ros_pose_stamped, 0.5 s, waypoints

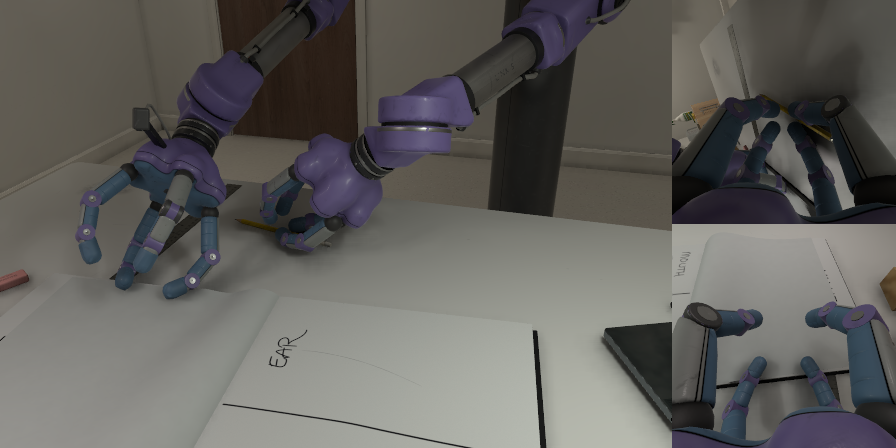R 926 -152 55, 81 23 -54, -17 -78 -60, 79, tips 0 -50 179, 50 0 179, -1 49 179, -50 0 179. L 688 -117 26, 7 -76 -65, -74 39 -54, 22, tips 0 21 178, 21 0 179, 0 -21 179, -21 -1 179. Camera 1275 425 430, -70 -54 -46, -59 81 -4
right_pose: {position: {x: 0.9257, y: -0.1515, z: 0.0546}, orientation: {x: -0.849, y: 0.220, z: -0.414, w: 0.244}}
right_gripper: {position: 0.0789}
right_thumb: {thumb_x: 0.0000, thumb_y: -0.0495, thumb_z: 0.1788}
right_index: {index_x: 0.0496, index_y: 0.0000, index_z: 0.1790}
right_middle: {middle_x: -0.0005, middle_y: 0.0490, middle_z: 0.1789}
right_ring: {ring_x: -0.0500, ring_y: 0.0000, ring_z: 0.1791}
left_pose: {position: {x: 0.6884, y: -0.1170, z: 0.0265}, orientation: {x: 0.384, y: -0.822, z: 0.396, w: 0.142}}
left_gripper: {position: 0.0219}
left_thumb: {thumb_x: 0.0000, thumb_y: 0.0208, thumb_z: 0.1783}
left_index: {index_x: 0.0205, index_y: -0.0003, index_z: 0.1791}
left_middle: {middle_x: 0.0001, middle_y: -0.0207, middle_z: 0.1791}
left_ring: {ring_x: -0.0210, ring_y: -0.0007, ring_z: 0.1789}

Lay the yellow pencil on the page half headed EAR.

right_pose: {position: {x: 0.9217, y: -0.1516, z: 0.0464}, orientation: {x: -0.849, y: 0.219, z: -0.414, w: 0.244}}
right_gripper: {position: 0.0941}
right_thumb: {thumb_x: 0.0000, thumb_y: -0.0497, thumb_z: 0.1788}
right_index: {index_x: 0.0494, index_y: 0.0000, index_z: 0.1791}
right_middle: {middle_x: -0.0025, middle_y: 0.0640, middle_z: 0.1809}
right_ring: {ring_x: -0.0572, ring_y: 0.0022, ring_z: 0.1801}
left_pose: {position: {x: 0.6887, y: -0.1171, z: 0.0221}, orientation: {x: 0.384, y: -0.822, z: 0.396, w: 0.142}}
left_gripper: {position: 0.0026}
left_thumb: {thumb_x: 0.0000, thumb_y: 0.0112, thumb_z: 0.1786}
left_index: {index_x: 0.0101, index_y: -0.0003, index_z: 0.1784}
left_middle: {middle_x: 0.0001, middle_y: -0.0097, middle_z: 0.1785}
left_ring: {ring_x: -0.0112, ring_y: 0.0000, ring_z: 0.1788}
